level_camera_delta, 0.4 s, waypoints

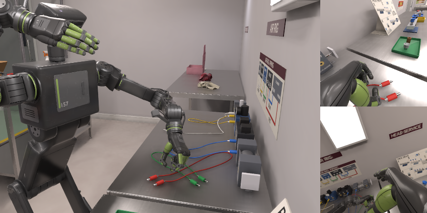R -222 39 783, 61 56 57, 73 -10 -68, 96, tips 15 -12 123, 21 106 124, 4 106 125, -13 107 122, -28 104 102. L 28 478 835, -39 87 -29, -60 0 80, 12, tips 18 -28 107, 17 -67 107, 6 -43 74, -10 -40 66, -21 -39 59. Base. Camera 520, 0 28 96, 100 0 0

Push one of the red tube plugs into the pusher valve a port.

R500500500500500500500 L467519471511500484491t500495500i501507500m500500501r500500499l500500500 B500500500
